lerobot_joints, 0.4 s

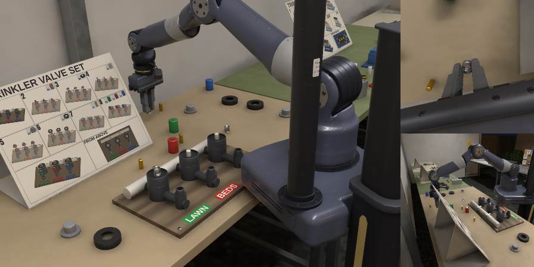R joints -21 71 39 0 69 -5, 658 236 58, 1 0 -100, -45 89 0, 17. Torso joints 541. Base. Camera -695 640 646, 82 -35 -44, -42 -91 -5
{"j1.pos": -21.5, "j2.pos": 70.6, "j3.pos": 39.3, "j4.pos": 0.1, "j5.pos": 69.4, "j6.pos": -5.4, "grip.pos": 15, "t1.pos": 541.3, "forward.pos": 0.0, "left.pos": 0.0, "turn_left.pos": 0.0}

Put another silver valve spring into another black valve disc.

{"j1.pos": -21.8, "j2.pos": 55.6, "j3.pos": 65.2, "j4.pos": 0.0, "j5.pos": 58.9, "j6.pos": -5.0, "grip.pos": 12, "t1.pos": 541.3, "forward.pos": 0.2, "left.pos": -0.2, "turn_left.pos": 0.0}
